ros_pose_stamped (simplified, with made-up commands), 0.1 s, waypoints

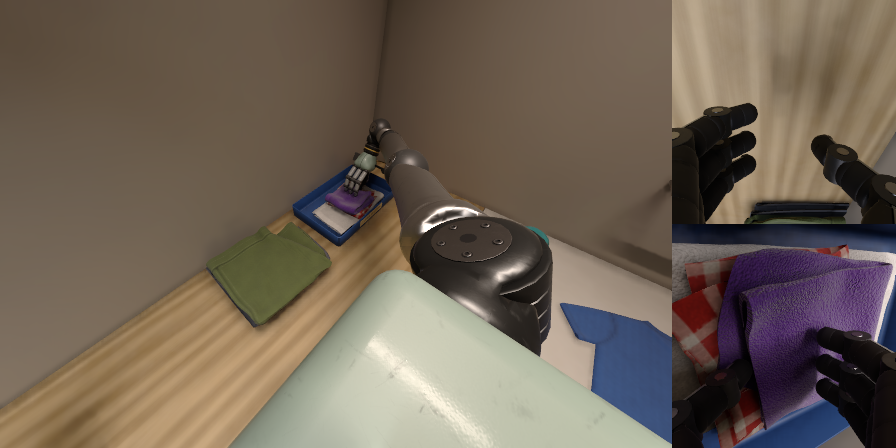R 515 -634 819, 0 50 -86, -8 86 50, 49, tips 0 -35 145, 23 33 146, 0 33 147, -23 33 147. L 444 329 907, 3 -24 -97, 100 -1 4, 43, tips 0 31 145, 23 -29 147, 0 -30 146, -23 -29 146. Base. Head -48 48. Camera 107 -59 1394, 44 -50 -74, -74 -67 0
right_pose: {position: {x: 0.5154, y: -0.6340, z: 0.8190}, orientation: {x: -0.038, y: 0.965, z: 0.260, w: 0.012}}
right_gripper: {position: 0.0494}
right_thumb: {thumb_x: 0.0000, thumb_y: -0.0345, thumb_z: 0.1449}
right_index: {index_x: 0.0230, index_y: 0.0333, index_z: 0.1463}
right_middle: {middle_x: 0.0000, middle_y: 0.0325, middle_z: 0.1469}
right_ring: {ring_x: -0.0230, ring_y: 0.0327, ring_z: 0.1465}
left_pose: {position: {x: 0.4435, y: 0.3288, z: 0.9069}, orientation: {x: 0.706, y: 0.698, z: -0.072, w: 0.097}}
left_gripper: {position: 0.0427}
left_thumb: {thumb_x: 0.0000, thumb_y: 0.0308, thumb_z: 0.1451}
left_index: {index_x: 0.0230, index_y: -0.0290, index_z: 0.1467}
left_middle: {middle_x: 0.0000, middle_y: -0.0296, middle_z: 0.1462}
left_ring: {ring_x: -0.0230, ring_y: -0.0293, ring_z: 0.1463}
base: {forward: 0.0000, left: 0.0000, turn_left: 0.000}
head: {pan: -0.839, tilt: 0.838}

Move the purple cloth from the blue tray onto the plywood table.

right_pose: {position: {x: 0.5147, y: -0.6279, z: 0.8187}, orientation: {x: -0.033, y: 0.965, z: 0.260, w: 0.013}}
right_gripper: {position: 0.0493}
right_thumb: {thumb_x: 0.0000, thumb_y: -0.0344, thumb_z: 0.1450}
right_index: {index_x: 0.0230, index_y: 0.0328, index_z: 0.1471}
right_middle: {middle_x: 0.0000, middle_y: 0.0327, middle_z: 0.1469}
right_ring: {ring_x: -0.0230, ring_y: 0.0328, ring_z: 0.1465}
left_pose: {position: {x: 0.4431, y: 0.3286, z: 0.9073}, orientation: {x: 0.707, y: 0.698, z: -0.068, w: 0.096}}
left_gripper: {position: 0.0426}
left_thumb: {thumb_x: 0.0000, thumb_y: 0.0314, thumb_z: 0.1452}
left_index: {index_x: 0.0230, index_y: -0.0288, index_z: 0.1469}
left_middle: {middle_x: 0.0000, middle_y: -0.0303, middle_z: 0.1457}
left_ring: {ring_x: -0.0230, ring_y: -0.0295, ring_z: 0.1464}
base: {forward: -0.0005, left: 0.0007, turn_left: 0.000}
head: {pan: -0.834, tilt: 0.839}
